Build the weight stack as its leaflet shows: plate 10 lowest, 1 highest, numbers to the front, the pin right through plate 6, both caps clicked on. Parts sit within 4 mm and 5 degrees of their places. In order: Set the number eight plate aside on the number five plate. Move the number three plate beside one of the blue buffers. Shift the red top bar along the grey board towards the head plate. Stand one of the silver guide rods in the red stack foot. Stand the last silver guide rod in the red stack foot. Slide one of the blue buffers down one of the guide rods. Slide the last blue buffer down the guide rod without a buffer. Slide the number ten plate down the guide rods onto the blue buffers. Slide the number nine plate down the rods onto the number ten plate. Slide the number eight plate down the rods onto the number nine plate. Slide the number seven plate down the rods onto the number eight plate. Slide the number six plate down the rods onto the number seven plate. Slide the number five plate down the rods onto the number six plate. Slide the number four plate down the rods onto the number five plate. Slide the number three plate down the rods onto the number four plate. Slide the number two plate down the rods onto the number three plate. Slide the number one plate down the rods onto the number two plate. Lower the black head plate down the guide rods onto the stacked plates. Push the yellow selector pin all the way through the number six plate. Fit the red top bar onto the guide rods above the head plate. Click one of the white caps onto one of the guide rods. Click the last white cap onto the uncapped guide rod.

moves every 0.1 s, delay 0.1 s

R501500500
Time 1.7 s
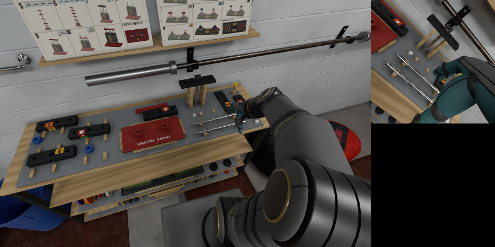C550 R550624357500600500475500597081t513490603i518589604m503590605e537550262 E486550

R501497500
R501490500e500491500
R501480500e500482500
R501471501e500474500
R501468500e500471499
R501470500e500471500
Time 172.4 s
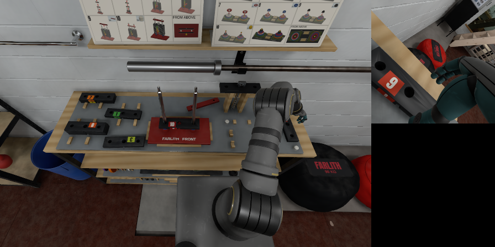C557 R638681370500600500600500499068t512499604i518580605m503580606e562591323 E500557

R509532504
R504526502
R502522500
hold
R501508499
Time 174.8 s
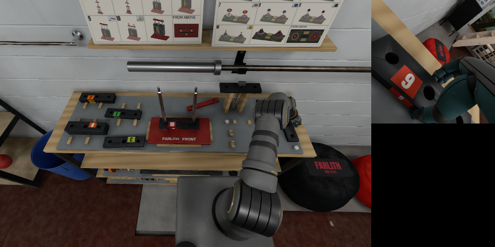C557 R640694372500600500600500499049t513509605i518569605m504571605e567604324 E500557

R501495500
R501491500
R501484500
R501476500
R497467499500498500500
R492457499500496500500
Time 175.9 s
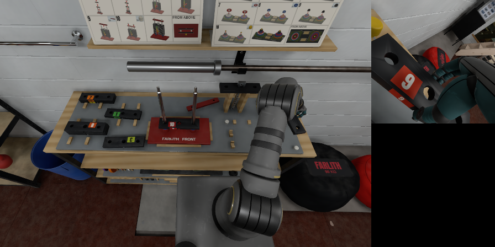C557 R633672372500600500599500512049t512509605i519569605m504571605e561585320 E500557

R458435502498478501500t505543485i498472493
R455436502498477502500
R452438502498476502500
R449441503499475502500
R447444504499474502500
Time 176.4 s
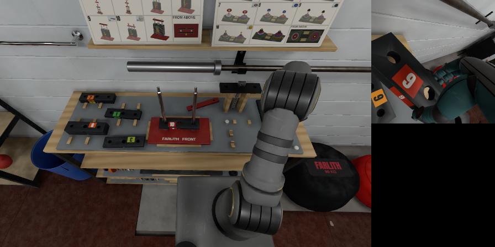C557 R618651373499600498593502537048t513509605i517569605m504571605e554565307 E500557

R443448504499474502500
R440452505499474502500
R437456505499474502500
R435461505500475502500
R433465505500475502500
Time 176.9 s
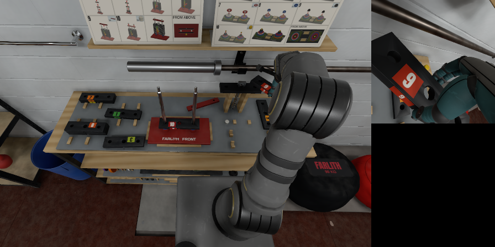C557 R594631375498600496572505569048t513509605i517569605m503571605e549554292 E500557

R430469505501476502500
R429473504501477502500
R428475504501478502500
R428478503501479501500
R427480502502479501500
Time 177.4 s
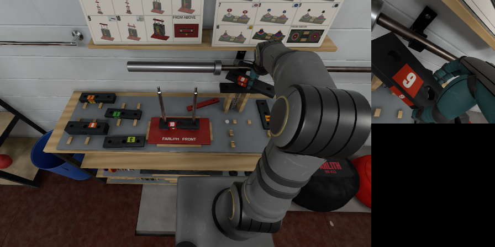C557 R566622377497600496547505588048t514509605i516569605m503571605e545550282 E500557

R427481501502481501500
R427482499503482501500
R428481497502483500500
R429480495502484500500
R430477491502485500500t502542485
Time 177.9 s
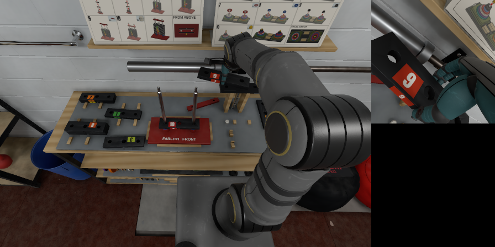C557 R538616378498600498524503597048t514509605i516569605m503571605e542548277 E500557

R431475488502486500500
R432471484502487500500
R435469482502488500500
R441470480502491500500
R448472479501494500500
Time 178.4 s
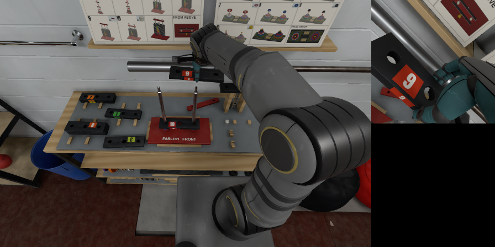C557 R511608373499600500506500600048t512509605i517569605m503571605e540548274 E500557

R458477480
R468483483
R481489488
R491492493
hold
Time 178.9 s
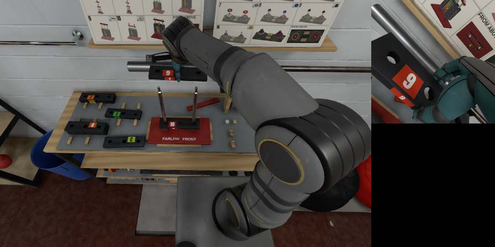C557 R497602367500600500502500600048t512509605i517569605m503571605e539548272 E500557

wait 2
R501496499
R501497498
R500504495500500498500
R500511491500501496500
R499517489500502495500
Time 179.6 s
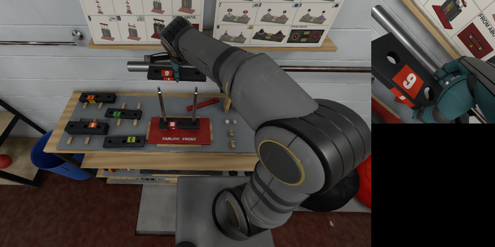C557 R496602366500600500502500600048t512509605i517569605m503571605e538548272 E500557

R500519490500502496500
R500519493
R501521496
R501525498
R501529498
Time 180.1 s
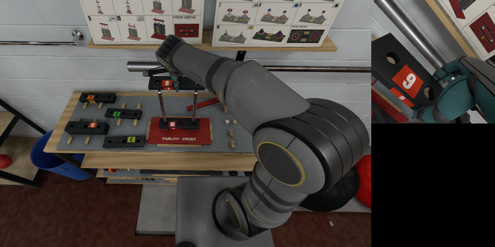C557 R496611364505600500504500600048t512509605i517569605m503571605e538548273 E500557

R501530499
R501527498
R501517499
hold
hold
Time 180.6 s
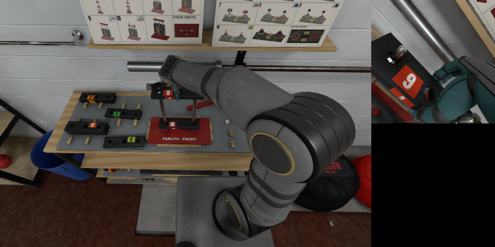C557 R496623364505600500504500600048t512509605i517569605m503571605e537548276 E500557

hold
hold
hold
hold
hold
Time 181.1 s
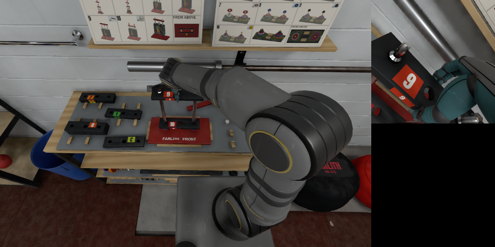C557 R496624364505600500504500600048t512509605i517569605m503571605e537548276 E500557

R501494498
hold
hold
hold
Ri501472493m499483496
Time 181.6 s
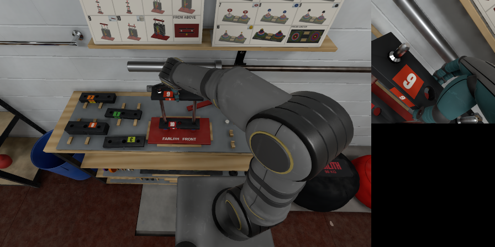C557 R496624363505600500504500600048t512509605i517569605m503571605e537548276 E500557

hold
hold
hold
R501505499
R501516499
R501532499
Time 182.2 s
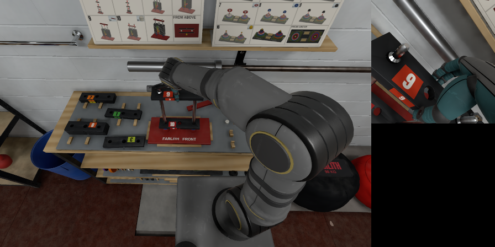C557 R496624363505600500504500600048t512509604i518569605m503571605e537548276 E500557

R501543499
R502554499501501500500
R502561499
R501565498
R501565498500500500500
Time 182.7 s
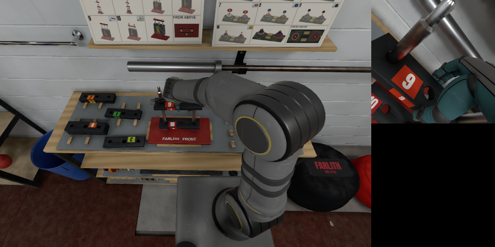C557 R496642364505600501505499600048t512509604i518569605m503571605e533551284 E500557

R501559498
R501551498
R501539498e483519522
R501529498e487516517
R501520498e491512512
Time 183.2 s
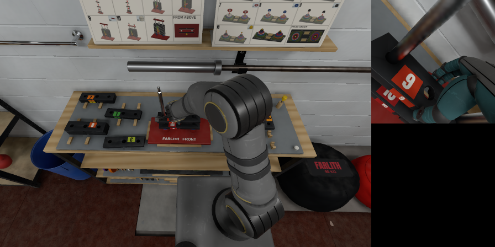C557 R496666364505600500505499600048t512509604i518569605m503571605e524559295 E500557

R502515498e493510510
R501508498
hold
hold
Rt505542485
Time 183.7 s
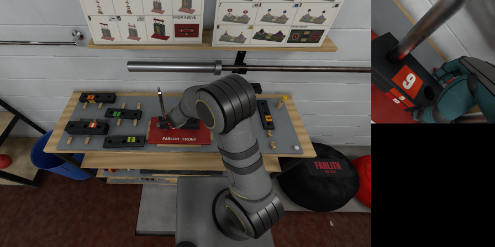C557 R496673363505600500505499600048t512509604i518569605m503571605e521562299 E500557

hold
hold
R501499499t502523496i500486498m500491499
Rt499500500i500499500m500499500
Rt499499500i500501500m500501500
Rt499499500i500502500m500502500
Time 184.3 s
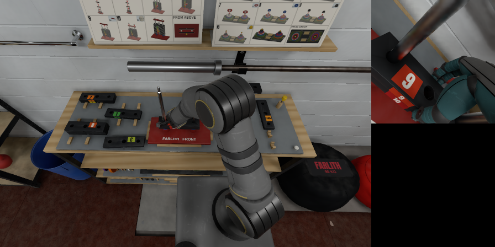C557 R496674364505600501505499600050t513508605i518570605m503572606e521563300 E500557

Rt500499500i500502500m500502500
Rt500499500i500502500m500503500
Rt500492499i500508500m500508500
Rt500491500i500511500m500510500
Rt500494500i499508500m500506500
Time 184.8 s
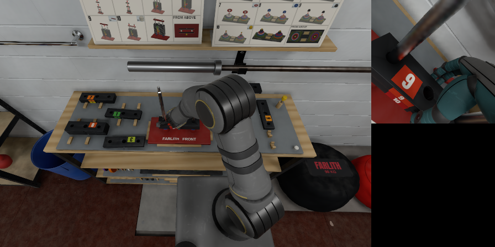C557 R495673364505600501505499600063t512502604i518577606m503578606e521562300 E500557

Ri499501499m500501499
Rt500501500i499497500m500497500
hold
Ri500499500
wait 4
R501499500
hold
hold
R501491499
R501483496
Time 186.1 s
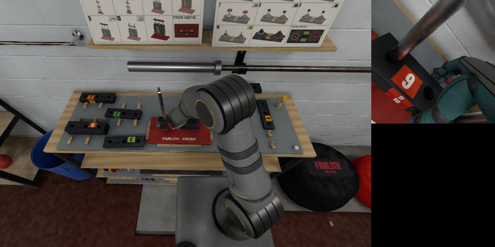C557 R496673364505600501505499600068t512499604i517579605m503580606e521562300 E500557

R501478490
R501479482
R500483472
R500487464500501500500
R501491464500503500500
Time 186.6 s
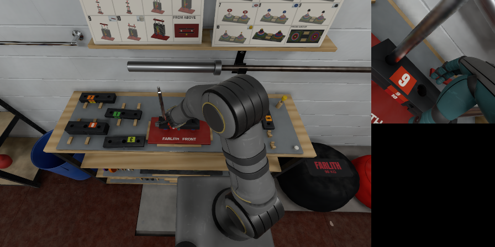C557 R495667359505600501505499600068t512499604i517579605m503580606e524558294 E500557

R501493468500506500500
R501493475500510500500
R500492480500515500500
R500490483500519499500
R500489484500523499500
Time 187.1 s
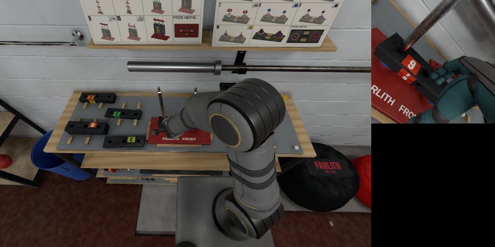C557 R495664348505600501514499599068t512499604i518579605m503580606e525554287 E500557

R501487486500524499500
R501486487500525500500
R501485489500525500500
R501485490500526500500
R501485491500526500500
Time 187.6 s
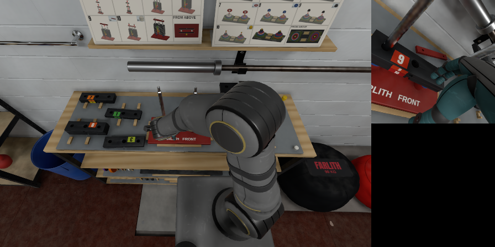C557 R495659342505600500544498590068t512499604i518579605m503580606e524553285 E500557

R501486492500526499500
R501485493501525500500
R500485493501525500500
R501484494501525500500
R501484495500525500500
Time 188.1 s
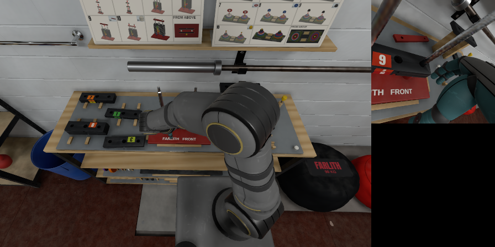C557 R495653339505600499572497569068t512499604i518579605m503580606e523554285 E500557

R501484496500525500500
R501484496500525500500
R501483496501525500500
R501482496501525500500
R501481496501525500500
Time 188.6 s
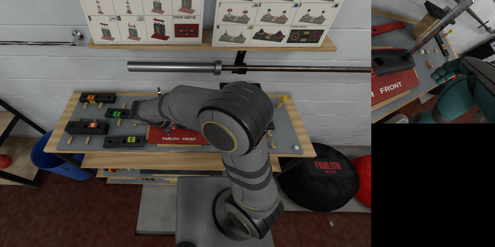C557 R495647338504600498591497541068t512499604i518579605m503580606e522555287 E500557

R501481496501525500500
R501481496501523500500
R501482496500521500500
R501483496500517500500
R500485496500513500500
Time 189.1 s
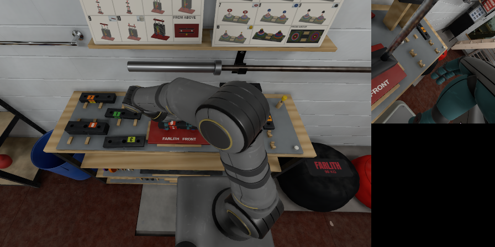C557 R495640336503600498599497510068t512499604i518579605m503580606e521556288 E500557

R500489497500508500500
hold
R501497499500502500500
hold
hold
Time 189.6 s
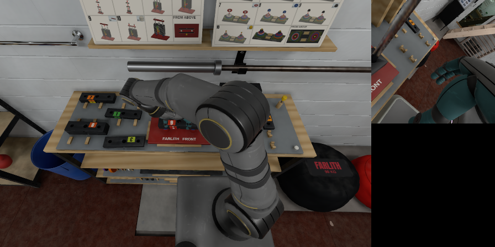C557 R495636335503600498600497498068t512499604i518579605m503580606e521556288 E500557

hold
B500502500
R501499500 B500508500
B500516500
B500526500
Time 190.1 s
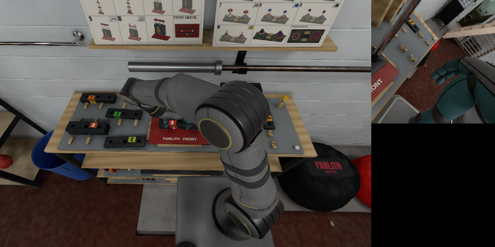C557 R495636335503600498600497497068t512499604i518579605m503580606e521556288 E500557

B500535499
B501544499
B501551499
B501558499
B500563499
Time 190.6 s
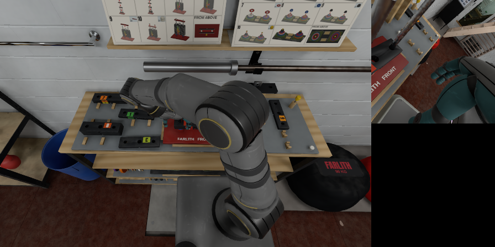C557 R495636335503600498600497497068t512499604i518579605m503580606e523556288 E500557

B501568499
B501572499
B501574498
B500575498
B500575499
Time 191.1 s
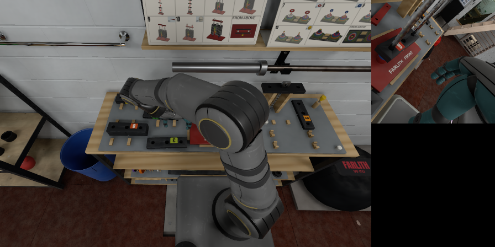C557 R495636335503600498600497497068t512499604i518579605m503580606e525556288 E500557

B501574499
B501573500
B500570499
B501564499
B501558499
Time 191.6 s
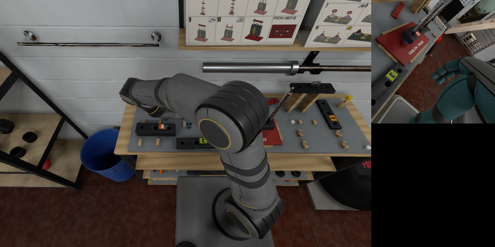C557 R495636335503600498600497497068t512499604i518579605m503580606e523556289 E500557

B501552499
B500544499
B500536499
B500527499
B500518499
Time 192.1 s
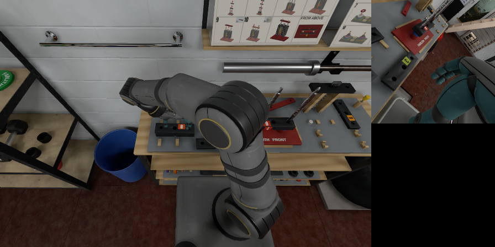C557 R495636335503600498600497497068t512499604i518579605m503580606e522556288 E500557

hold
hold
hold
hold
hold
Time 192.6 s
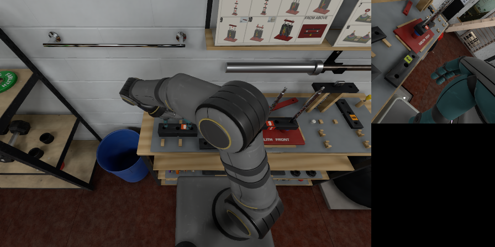C557 R495636335503600498600497497068t512499604i518579605m503580606e520556288 E500557

hold
R500500500499499500500
R499501500497497500500
R498502500495494500500
R497503500492490501500
R495505499488487501500
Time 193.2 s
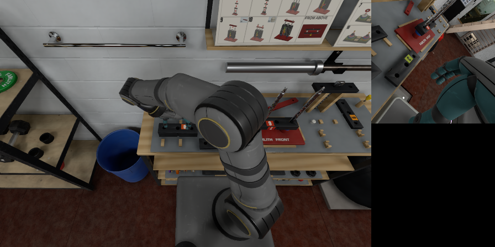C557 R494637335503600496600497499068t512499604i518579605m503580606e520556289 E500557

R494506499485483502500
R493508499482480502500
R492509499479476502500
R492510498476473503500
R491511498473470504500
